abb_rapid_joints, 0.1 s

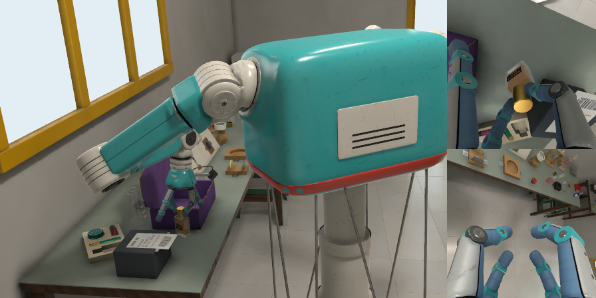R joints 32 49 -10 123 43 -86 109, 526 -300 349, 74 15 -66, 32 -94 14, 36, tips 0 -24 123, 25 0 123, 0 25 123, -25 0 123. L joints 21 58 -43 124 54 -99 88, 303 330 98, -6 13 -99, -85 -52 -2, 16, tips 0 14 122, 83 0 119, 0 -15 122, -85 0 117. Torso joints 560. Base. Camera -939 599 685, 90 -30 -31, -34 -94 -8
T_ROB_R: MoveAbsJ [31.8,48.5,-10.2,122.6,43.0,-86.1,109.3], vmax, fine, tool0;
T_ROB_R: g_MoveTo 35.8;
T_ROB_R: Set_thumb [0.0,-24.4,122.9];
T_ROB_R: Set_index [24.8,0.0,122.6];
T_ROB_R: Set_middle [0.0,24.8,122.8];
T_ROB_R: Set_ring [-25.1,0.0,122.8];
T_ROB_L: MoveAbsJ [21.2,58.4,-43.1,123.8,54.5,-99.1,88.1], vmax, fine, tool0;
T_ROB_L: g_MoveTo 16.1;
T_ROB_L: Set_thumb [0.0,14.4,122.0];
T_ROB_L: Set_index [82.6,0.0,119.1];
T_ROB_L: Set_middle [0.0,-15.1,121.6];
T_ROB_L: Set_ring [-85.4,0.0,117.2];
Set_torso [560.0];
Set_base [0.0,0.0,0.0];

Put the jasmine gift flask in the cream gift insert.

T_ROB_R: MoveAbsJ [31.8,48.5,-10.2,122.6,43.0,-86.1,109.4], vmax, fine, tool0;
T_ROB_R: g_MoveTo 35.9;
T_ROB_R: Set_thumb [0.0,-24.3,122.9];
T_ROB_R: Set_index [24.7,0.0,122.7];
T_ROB_R: Set_middle [0.0,25.2,122.7];
T_ROB_R: Set_ring [-25.5,0.0,122.6];
T_ROB_L: MoveAbsJ [20.3,64.9,-37.4,124.9,61.1,-96.7,82.7], vmax, fine, tool0;
T_ROB_L: g_MoveTo 1.5;
T_ROB_L: Set_thumb [0.0,-2.8,111.8];
T_ROB_L: Set_index [85.4,0.0,117.1];
T_ROB_L: Set_middle [0.0,8.9,105.7];
T_ROB_L: Set_ring [-85.2,0.0,117.7];
